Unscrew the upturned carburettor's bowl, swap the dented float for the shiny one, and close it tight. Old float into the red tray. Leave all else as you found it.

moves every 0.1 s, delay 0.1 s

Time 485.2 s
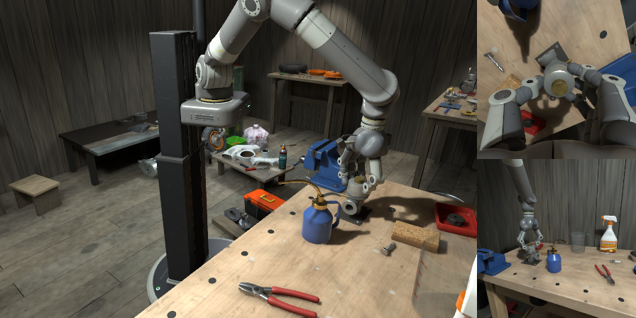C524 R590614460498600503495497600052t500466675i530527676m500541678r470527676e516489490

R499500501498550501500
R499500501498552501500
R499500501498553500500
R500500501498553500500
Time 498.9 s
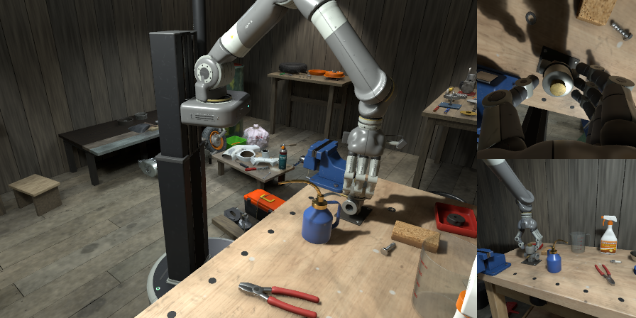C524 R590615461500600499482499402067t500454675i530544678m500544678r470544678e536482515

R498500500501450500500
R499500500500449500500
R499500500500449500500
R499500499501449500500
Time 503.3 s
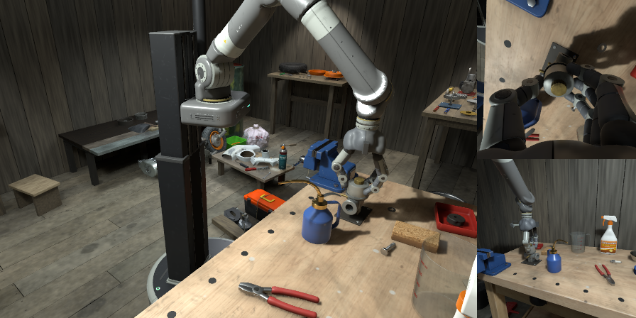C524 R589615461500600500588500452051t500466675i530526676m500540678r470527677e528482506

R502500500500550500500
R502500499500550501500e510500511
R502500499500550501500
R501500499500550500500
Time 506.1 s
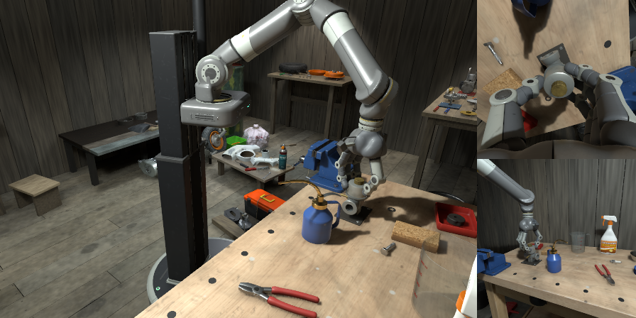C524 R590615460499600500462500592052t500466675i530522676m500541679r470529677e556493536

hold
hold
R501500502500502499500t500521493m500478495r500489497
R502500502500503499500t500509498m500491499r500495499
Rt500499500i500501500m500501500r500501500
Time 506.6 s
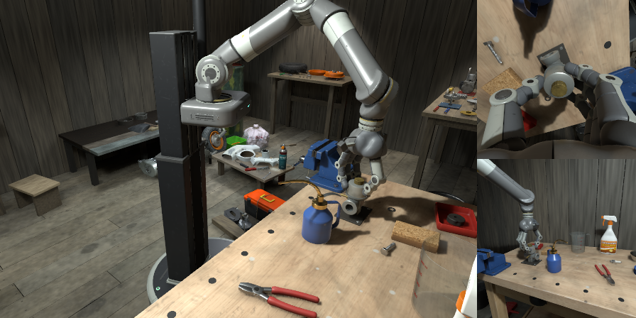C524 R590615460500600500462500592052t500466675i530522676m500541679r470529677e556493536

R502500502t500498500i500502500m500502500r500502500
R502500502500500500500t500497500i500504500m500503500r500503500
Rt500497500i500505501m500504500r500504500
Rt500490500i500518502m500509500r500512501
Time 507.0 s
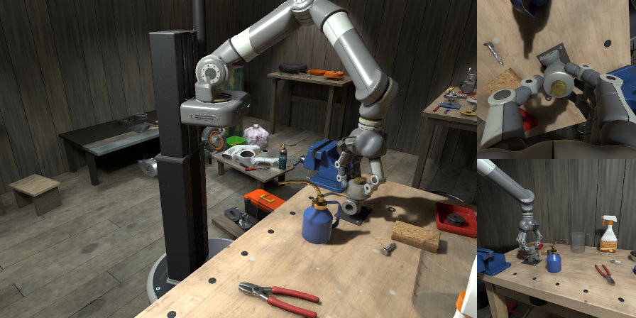C524 R590615460500600500463500593058t500463676i530524676m500544679r470532677e556493536

R501498501t500485500i500524502m500510500r500515501
R500489500t500489500i500525500m500505499
R499479499500501499500i500511500m500499499
R498470500499499498500i500502500m500495499
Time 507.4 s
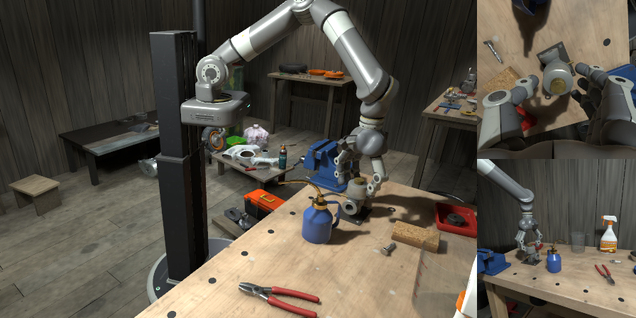C524 R591611460500600500463500593078t500451676i530549678m500553678r470546678e555491538

R497466503497495497500m500496500
R496471505495491495500
R493479507493488494500
R492485508492486494500
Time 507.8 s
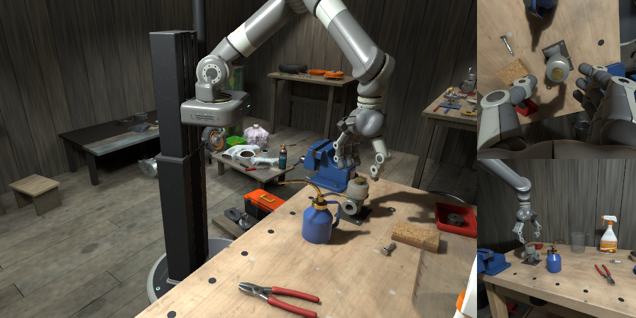C524 R589598461507600494454508589075t500450676i530548678m500548678r470547678e545479543

R491487508492486495500
R491488509491486495500
R490488510491487495500
R489488510491487495500
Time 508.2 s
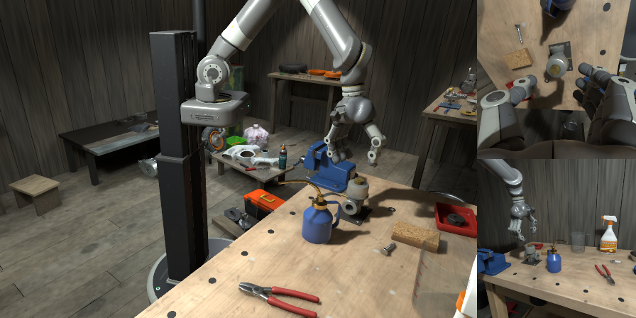C524 R585593465518597484438524575075t500450676i530548678m500548678r470547678e532468548

R489489510491488495500
R491491509493491497500
R493493507495494498500
R496497504
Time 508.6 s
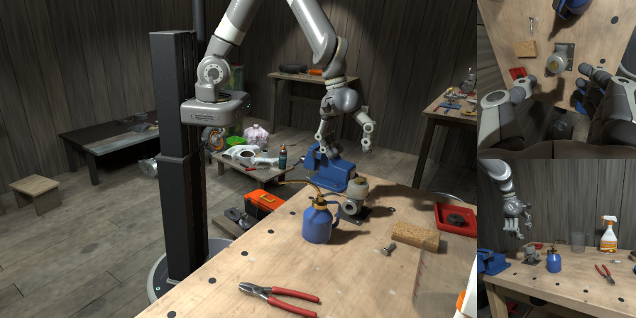C524 R581588469527593476429536560075t500450676i530548678m500548678r470547678e520461550

R499499501500499500500
hold
hold
hold
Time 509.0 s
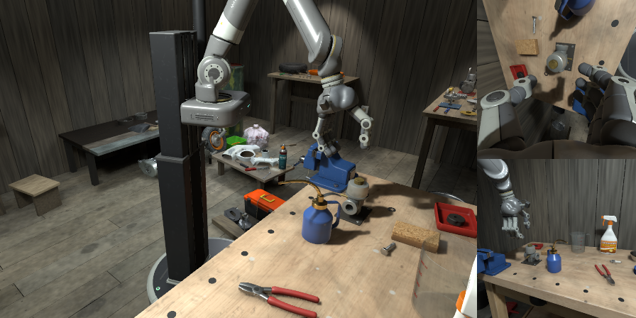C524 R580587469528593476428537558075t500450676i530548678m500548678r470547678e519460550

hold
hold
hold
hold
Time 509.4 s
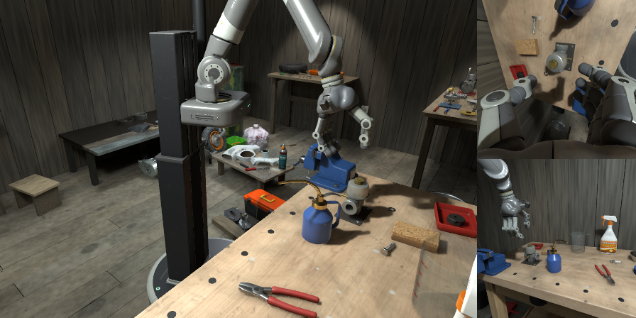C524 R580587469528593476428537558075t500450676i530548678m500548678r470547678e519460550

hold
hold
hold
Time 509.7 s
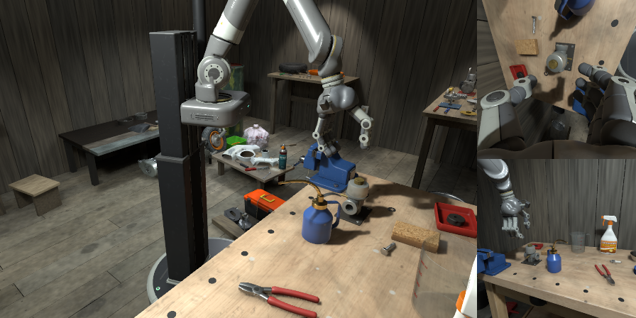C524 R580587469528593476428537558075t500450676i530548678m500548678r470547678e519460550

hold
hold
hold
hold
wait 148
done
